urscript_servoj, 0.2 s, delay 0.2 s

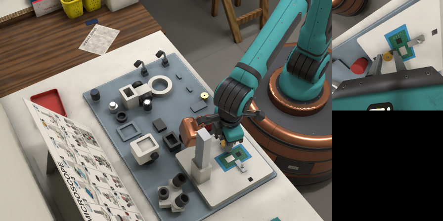R joints -21 6 106 0 68 36, 655 222 54, -1 0 -100, 26 97 -1, 33. Camera 1164 743 1183, -30 -51 -80, -85 53 -2
servoj([-0.3583, 0.1062, 1.8538, -0.0030, 1.1851, 0.6206])
rq_move(179)

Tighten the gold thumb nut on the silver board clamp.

servoj([-0.3573, 0.1051, 1.8560, 0.0004, 1.1799, 0.6235])
rq_move(255)
